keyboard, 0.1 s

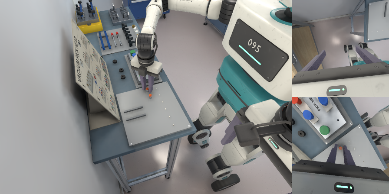R -17 633 559, 0 100 0, 88 0 -47, 25. L 204 404 114, 0 100 0, -30 0 95, 128. Base. Camera 653, -3 78 62, 100 4 0

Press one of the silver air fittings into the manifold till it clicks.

R> f1
